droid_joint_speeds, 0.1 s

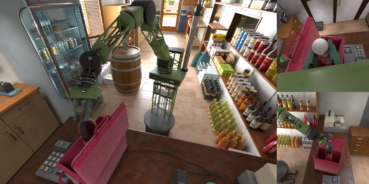R joints 2 41 75 -122 -26 -73, 1156 46 417, 73 34 -60, 42 -91 0, 30. Torso joints 857. Base. Camera 1315 396 796, -69 -40 -61, -50 87 -1

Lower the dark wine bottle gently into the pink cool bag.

[0.00, 0.13, 0.24, 0.77, 0.16, -0.84, 1.00, 0.000, 0.000, 0.000, 0.00]
